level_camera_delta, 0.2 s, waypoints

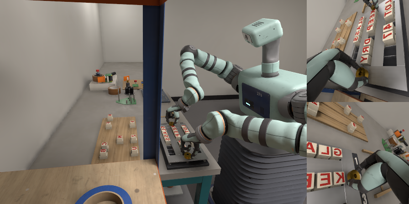R 103 431 785, 0 100 0, -82 0 57, 10, tips 14 24 104, 12 56 105, 6 37 55. L 142 430 535, 0 100 -1, 80 0 -60, 9, tips 14 -25 104, 12 -58 105, 5 -36 55. Base. Camera 470, 1 37 93, 100 -2 0

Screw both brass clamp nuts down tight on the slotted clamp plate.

R501500500501507500490t501512496i502486496m500501498 L500500500501508500491t498492498i502512497m500500499 B500500500
